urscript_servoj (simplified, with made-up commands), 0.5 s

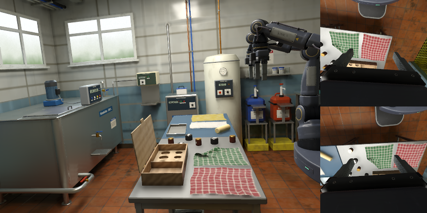R joints 83 -17 70 71 -4 110 -15, 332 -294 1332, 0 0 -100, 0 100 0, 110. L joints -59 24 -27 55 -7 115 31, 372 49 1350, 0 0 -100, 0 100 0, 110. Torso joints 561. Base. Camera 677 1299 1433, 14 -98 -15, -99 -13 -8
right: servoj([1.4573, -0.2982, 1.2240, 1.2447, -0.0633, 1.9157, -0.2600])
right: rq_move(0)
left: servoj([-1.0337, 0.4220, -0.4668, 0.9531, -0.1156, 2.0002, 0.5463])
left: rq_move(0)
set_torso([0.561])
set_base([0.000, 0.000, 0.0000])

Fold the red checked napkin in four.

right: servoj([1.4528, -0.2996, 1.2187, 1.2456, -0.0623, 1.9174, -0.2607])
left: servoj([-1.0349, 0.4202, -0.4668, 0.9547, -0.1160, 2.0012, 0.5471])
set_base([0.119, -0.058, -0.0155])
